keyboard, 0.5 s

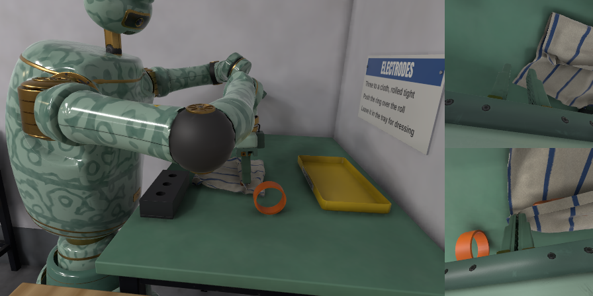R 67 283 666, 9 100 1, -1 -1 100, 2. L 46 241 920, 1 100 0, -2 0 -100, 26. Base. Camera 1184, 1 30 95, 100 -3 0

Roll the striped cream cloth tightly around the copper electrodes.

R> a19 f16 e1 j5 z9
